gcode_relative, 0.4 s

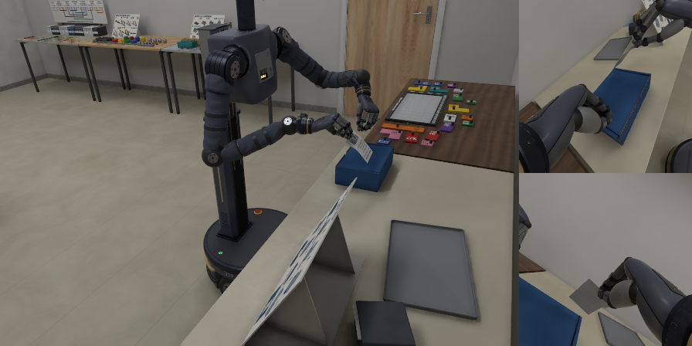R 509 -96 950, 81 15 -57, 56 11 82, 0, tips 16 40 124, 17 50 125, 3 48 124, -12 44 120, -28 49 109. L 491 117 891, -16 -31 -94, -79 61 -7, 0, tips 14 -43 124, 21 -51 126, 4 -52 125, -13 -52 121, -28 -53 109. Base. Camera 890 -1416 1543, -44 76 -48, 88 47 -6

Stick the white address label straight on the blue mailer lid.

T1 G91 G1 X22.5 Y69.0 Z-18.8 A-0.3 B0.0 C-9.0 S0.0
T1 M100 (thumb) -1.4 -0.1 -1.0
T2 G91 G1 X43.2 Y9.4 Z4.0 A8.0 B-5.8 C-19.5 S0.1
T2 M100 (thumb) -0.3 4.5 2.1
T2 M100 (index) 0.5 -2.0 1.0
